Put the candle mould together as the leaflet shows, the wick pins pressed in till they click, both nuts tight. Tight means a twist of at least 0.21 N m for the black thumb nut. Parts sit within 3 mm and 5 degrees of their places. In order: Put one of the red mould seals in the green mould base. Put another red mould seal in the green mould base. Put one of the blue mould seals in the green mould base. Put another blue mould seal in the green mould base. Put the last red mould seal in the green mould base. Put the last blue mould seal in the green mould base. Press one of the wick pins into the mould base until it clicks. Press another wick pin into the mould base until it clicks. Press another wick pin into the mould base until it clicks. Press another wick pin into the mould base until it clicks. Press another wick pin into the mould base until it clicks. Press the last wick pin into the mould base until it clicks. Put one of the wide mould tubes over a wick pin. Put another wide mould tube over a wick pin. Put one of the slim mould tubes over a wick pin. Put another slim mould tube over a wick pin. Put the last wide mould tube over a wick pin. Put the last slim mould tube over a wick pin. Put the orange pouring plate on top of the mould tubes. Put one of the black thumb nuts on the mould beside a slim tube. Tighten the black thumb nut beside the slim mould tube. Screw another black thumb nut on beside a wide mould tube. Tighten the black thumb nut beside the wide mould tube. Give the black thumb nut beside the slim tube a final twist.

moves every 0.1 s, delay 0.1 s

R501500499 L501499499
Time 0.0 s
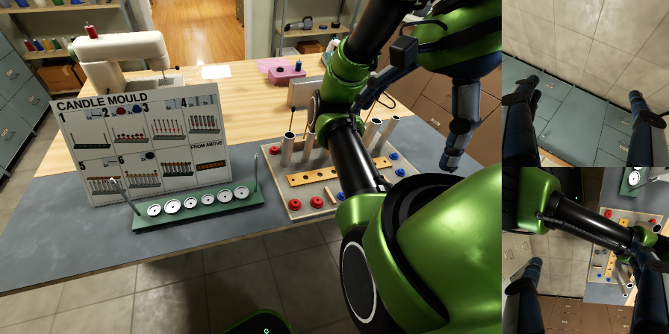C548 R556550313500600499456501590126t500425646i512574647m488574647e550574359 L292671267454588515536533413126t500575645i512426647m488426647e389637241 E474548

R501499499 L501498499
R501496499e498498500 L501496499e499496501
R501492499e499494500 L500492499e499492501
R501488499e499489500 L500487500e499486501
R501484499e499485500 L500483499e500482501
R501479499e498481500 L501478500e500478501
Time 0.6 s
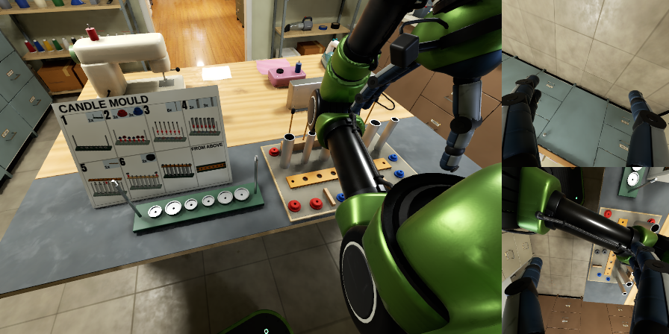C548 R556550313500600499456501590126t500425646i512574647m488574647e550575359 L292671267454588515536533413126t500575645i512426647m488426647e388637241 E474548

R501475499e498477500 L501475499e500475501
R501471499e498473500 L501471499e499473501
R501468499e499469500 L501467499e499472501
R501469499e499470500 L501467499e499472501
R501470499e499472500 L501469500e499472501
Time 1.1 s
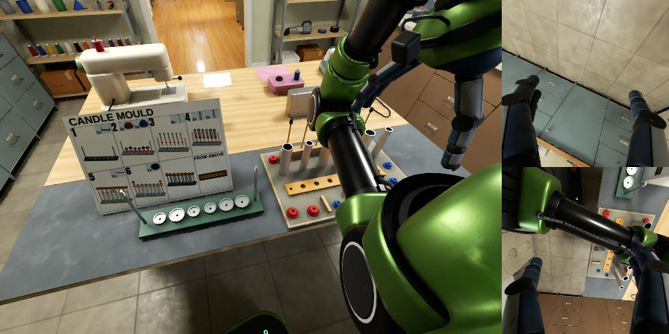C548 R556549313500600499456501590126t500425646i512574647m488574647e550574359 L292669267454588515536533413126t500575645i512426647m488426647e388638241 E474548

R501473499e499474500 L501472500e499472501
R501473499e498475500 L500473500e499472501
R501474499e498475500 L500473499e499473501
R501475499e499476500 L501474499e500474501
R501474499e499475500 L501473499e500474501
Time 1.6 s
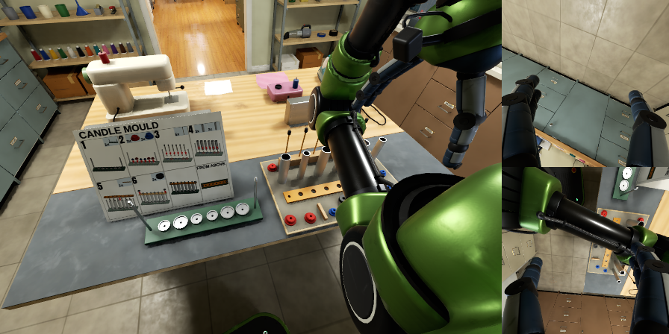C548 R556548313500600499456501590126t500425646i512574647m488574647e550574359 L292669267454588515536533413126t500575645i512426647m488426647e388637241 E474548

R501474499e499476500 L501474499e500474501
R501474499e499476500 L501474499e500474501
R501475499e499477500 L501475499e500474501
R501474499e499476500 L501473499e500473501
R501474499e499476500 L501473500e499472501
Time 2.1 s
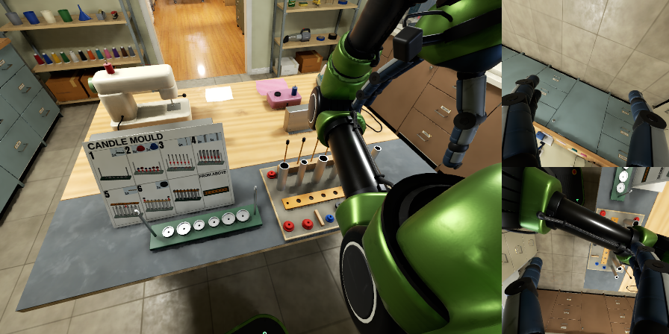C548 R556548313500600499456501590126t500425646i512574647m488574647e550574359 L292669267454588515536533413126t500575645i512426647m488426647e388638241 E474548

R502472499e499474500 L501471500e499472501
R502473499e499475500 L501472500e499473501
R501473499e498475500 L501472499e499473501
R501475499e498476500 L501474499e499473501
R501475499e498476500 L500474499e500473501
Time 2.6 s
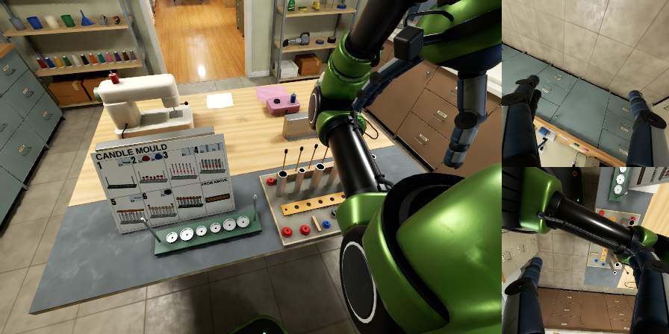C548 R556548313500600499456501590126t500425646i512574647m488574647e550573359 L292669267454588515536533413126t500575645i512426647m488426647e388638241 E474548

R501474499e498475500 L500473499e499473501
R501473499e498475500 L501473499e499473501
R501474499e498476500 L501473499e500473501
R501474499e498475500 L501473499e500473501
R501473499e498475500 L501472499e499473501
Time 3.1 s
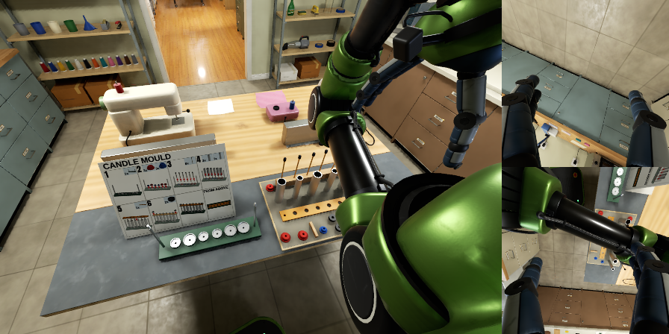C548 R556548313500600499456501590126t500425646i512574647m488574647e550574359 L292669267454588515536533413126t500575645i512426647m488426647e388638241 E474548

R501474499e498475500 L501473499e499473501
R501474499e499476500 L501474499e500473501
R502473499e499475500 L501473499e499472501
R502473499e499475500 L501473499e500472501
R502472499e498473500 L501471500e499472501
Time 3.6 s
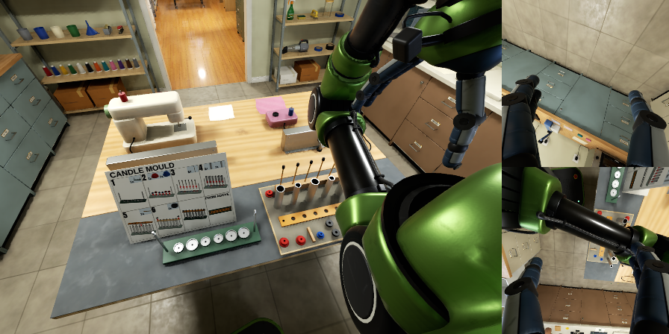C548 R556548313500600499456501590126t500425646i512574647m488574647e550573359 L292669267454588515536533413126t500575645i512426647m488426647e388637241 E474548

R501474498e498476500 L501473500e499473501
R501474498e498475500 L501473500e499473501
R501474499e498476500 L501473499e499473501
R501474499e498476500 L501473499e499473501
R501475499e498477500 L501474499e500473501
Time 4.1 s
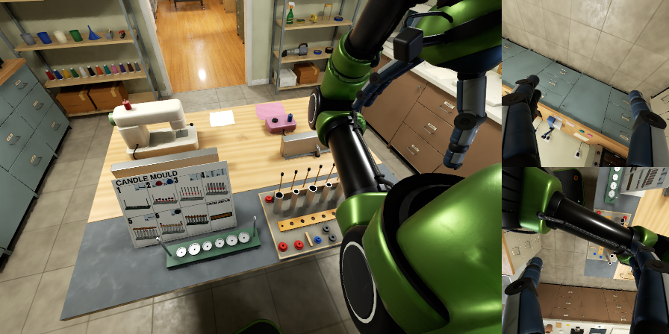C548 R556548313500600499456501590126t500425646i512574647m488574647e550574359 L292669267454588515536533413126t500575645i512426647m488426647e388638241 E474548

R501477499e498479500 L501476499e500473500
R501480499e498482499 L501479499e501474500
R502484499e498486500 L501484499e500479500
R502488499 L501488499e500486501
Le499493501
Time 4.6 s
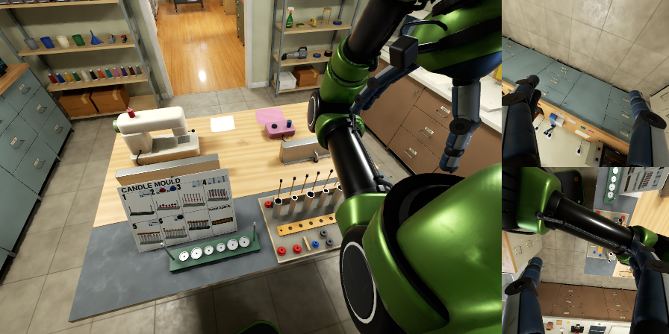C548 R556550313500600499456501590126t500425646i512574647m488574647e550575359 L292671267454588515536533413126t500575645i512426647m488426647e389638241 E474548

hold
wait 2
R501499498
L501498499
hold
hold
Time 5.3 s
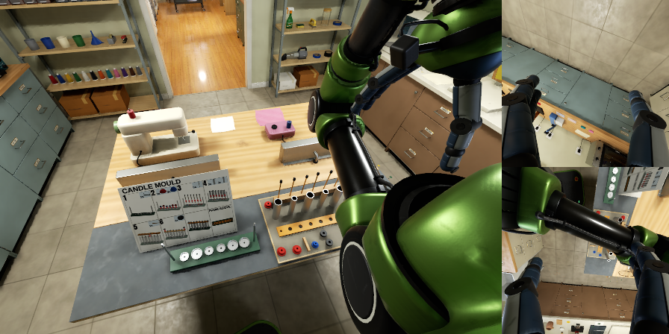C548 R556550313500600499456501590126t500425646i512574647m488574647e550574359 L292671267454588515536533413126t500575645i512426647m488426647e389637241 E474548

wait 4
L502500500
L506504502502496502500
L512510506504491503500
L521516511507485505500
L528520516510479507500
L537523520512474509500
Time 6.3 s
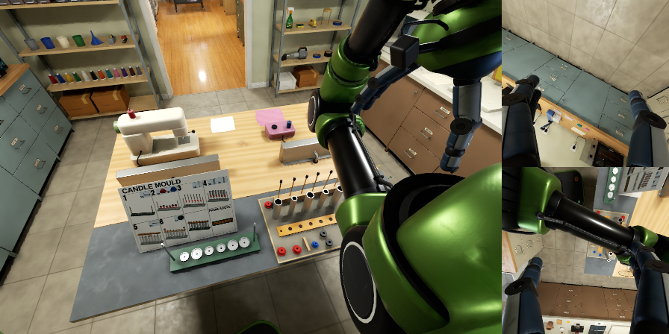C548 R556550313500600499456501590126t500425646i512574647m488574647e550574359 L295674269450586514542538417126t500575645i512426647m488426647e392640241 E474548

L544524522514469509500t500496500i500504500m500504500
L550523523516466508500t500488500i500512500m500512500
L554521522516464507500t500488500i500512500m500512500
L557519519516463505500t500489500i500511500m500511500
L560517517515462503500t500489500i500511500m500511500
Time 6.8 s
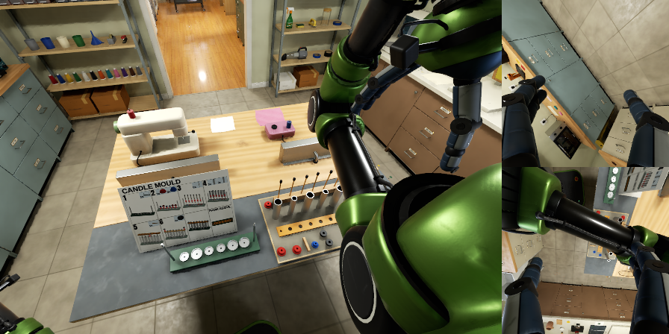C548 R556550313500600499456501590126t500425646i512574647m488574647e550574359 L311683277437577506564556447116t500567646i512434647m488434647e409650239 E474548

L562515514515462501500t500489500i500511500m500511500
L564512511515462500500t500489500i500511500m500511500
L565509508515462499500t500489500i500511499m500511499
L565506505514462499500t500489495i500511494m500511494
L565502503514462498500t500489490i500512489m500512489
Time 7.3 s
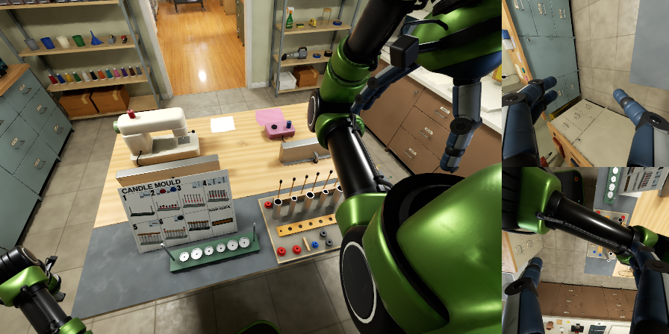C548 R556550313500600499456501590126t500425646i512574647m488574647e550574359 L339690284436576485576565507080t500549646i512452647m488452647e424656235 E474548

L564500503515462497500t500487484i500513485m500513485
L563497503516462495500t500489488i500511489m500511489
L562494504516463494500t500489493i500510494m500510494
L562492504517463493500t500499499i500500499m500500499
L562491504517464492500t500490495i500507497m500507497
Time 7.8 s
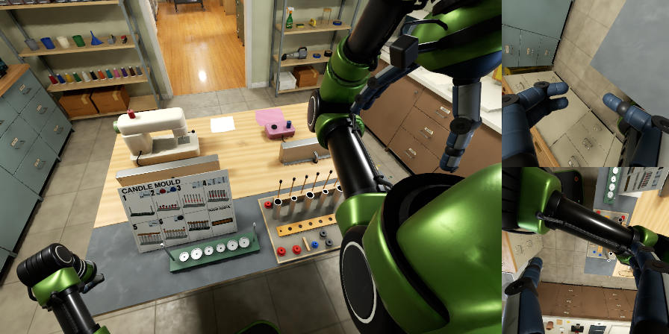C548 R556550313500600499456501590126t500425646i512574647m488574647e549574359 L367690286453583471560554559043t500531630i512471631m488471631e436659228 E474548

L563490504518464491500t500497498i500502499m500502499
L564489503518465489500t500489495i500508497m500508497
L563488502519465489500t500501502i500501501m500501501
L561487501519466488500t500496500i500503500m500503500
L555486501518469489500t500504503i500498502m500498502
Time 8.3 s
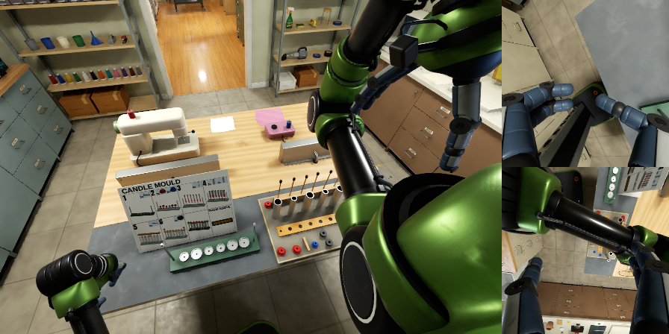C548 R556550313500600499456501590126t500425646i512574647m488574647e549574359 L394686288479595476524528593028t500522627i512477629m488477629e445661218 E474548

L547486500517474490500
L536487499514479492500
L526489499512484494500
L515492499507490496500
hold
